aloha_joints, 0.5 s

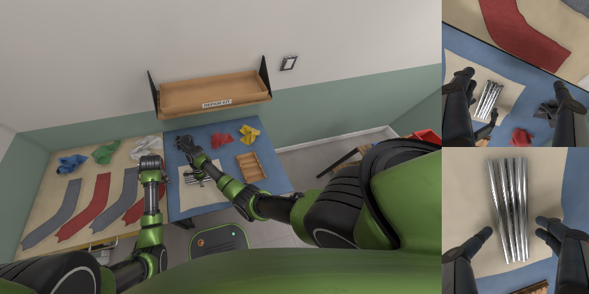R joints -30 16 67 14 -106 31, 475 20 816, 23 0 -97, 97 -1 23, 71, tips 0 -47 145, 12 41 147, -12 41 146. L joints -4 -3 105 -17 -65 -154, 510 221 913, 0 0 -100, 94 35 0, 126, tips 0 75 145, 12 -74 147, -12 -74 147. Torso joints 739. Base. Camera 100 -15 1730, 51 -12 -85, -23 -97 0
[-0.066, -0.050, 1.826, -0.291, -1.134, -2.684, 1.00, 0.000, 0.075, 0.145, 0.012, -0.074, 0.147, -0.012, -0.074, 0.147, -0.525, 0.282, 1.163, 0.246, -1.843, 0.550, 0.57, 0.000, -0.047, 0.145, 0.012, 0.041, 0.147, -0.012, 0.041, 0.146, 0.739, 0.000, 0.000, 0.000]

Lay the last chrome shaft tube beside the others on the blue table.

[-0.066, -0.051, 1.826, -0.290, -1.134, -2.684, 1.00, 0.000, 0.075, 0.145, 0.012, -0.074, 0.147, -0.012, -0.074, 0.147, -0.488, 0.403, 0.968, 0.297, -1.912, 0.517, 0.55, 0.000, -0.044, 0.146, 0.012, 0.043, 0.146, -0.012, 0.042, 0.146, 0.739, 0.000, 0.000, 0.000]
